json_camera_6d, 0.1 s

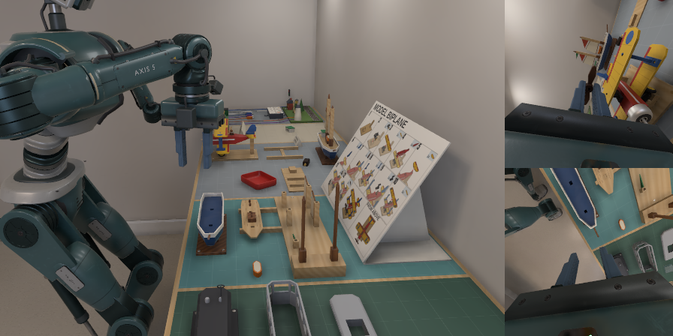R -113 -14 823, -1 94 35, 98 8 -21, 40. L -150 -191 1498, 100 4 8, -6 94 34, 14. Base. Camera 500, -2 -94 -34
{"right": {"position": [-0.113, -0.014, 0.823], "rotation": [0.222, -0.340, 0.914, 0.975, 0.083, -0.205], "gripper": 0.040}, "left": {"position": [-0.150, -0.191, 1.498], "rotation": [0.059, 0.348, -0.936, -0.059, 0.937, 0.345], "gripper": 0.014}, "base": [0.000, 0.000, 0.000]}

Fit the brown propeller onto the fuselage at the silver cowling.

{"right": {"position": [-0.113, -0.014, 0.823], "rotation": [0.221, -0.339, 0.914, 0.975, 0.083, -0.205], "gripper": 0.040}, "left": {"position": [-0.193, -0.175, 1.520], "rotation": [0.059, 0.347, -0.936, -0.004, 0.938, 0.347], "gripper": 0.008}, "base": [0.000, 0.000, 0.000]}
